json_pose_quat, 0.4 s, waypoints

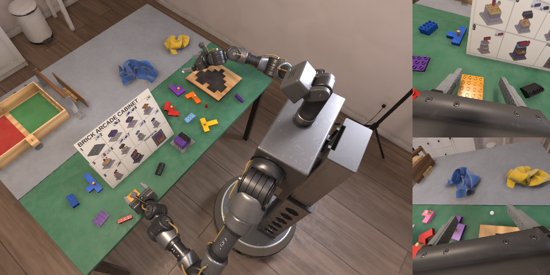R 743 -320 134, 81 11 -57, 14 -99 0, 110. L 535 434 61, 81 -16 -56, -19 -98 1, 84. Base. Camera 67 609 1297, 25 -43 -87, -84 -55 3
{"right": {"position": [0.743, -0.320, 0.134], "rotation": [0.032, -0.885, -0.061, -0.461], "gripper": 0.110}, "left": {"position": [0.535, 0.434, 0.061], "rotation": [0.047, 0.880, -0.080, 0.465], "gripper": 0.084}, "base": [0.000, 0.000, 0.000]}

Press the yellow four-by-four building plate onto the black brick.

{"left": {"position": [0.536, 0.449, 0.054], "rotation": [0.032, 0.881, -0.058, 0.468]}}
